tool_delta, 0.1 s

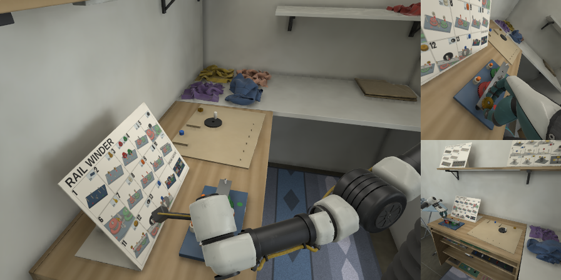R 0 562 426, 0 100 0, 9 0 100, 21, tips 14 29 124, 24 67 125, 6 64 125, -10 43 56, -22 42 51. Base. Camera 642, 0 54 84, 100 0 0

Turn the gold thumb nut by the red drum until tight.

R502500499500501488504t500498500i500503500m500503500r500499500l500500500 B500500500
